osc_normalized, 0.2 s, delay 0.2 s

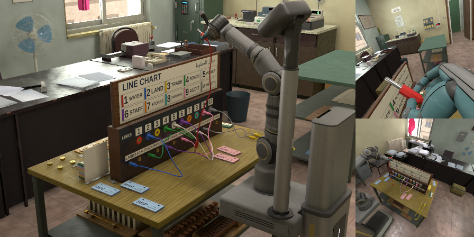R 469 -120 605, 86 -9 -50, -10 -99 0, 2, tips 15 29 89, 15 49 91, 6 38 53. Base. Camera -700 1530 942, 59 -74 -32, -78 -62 -1

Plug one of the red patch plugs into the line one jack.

[-0.001, 0.003, 0.001, 0.000, 0.000, 0.000, 1.00, 0.000, 0.000, 0.000, 0.000, 0.000, 0.000, 0.000, 0.000, 0.000, 0.000, 0.000, 0.000]
